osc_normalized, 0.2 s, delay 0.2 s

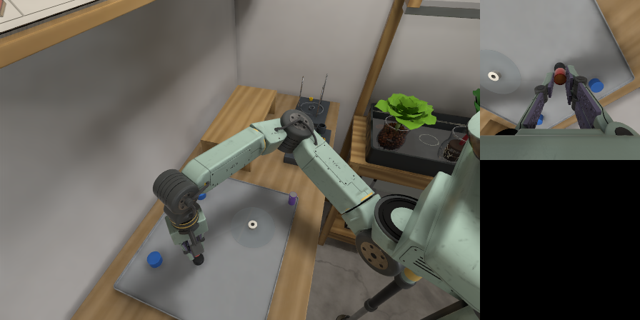R 602 297 129, 1 1 -100, 37 93 1, 20. Base. Camera 295 427 762, 49 -51 -71, -74 -67 -3

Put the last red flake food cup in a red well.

[0.011, -0.346, 0.000, 0.001, -0.004, 0.014, 0.74, 0.000, 0.000, 0.000]
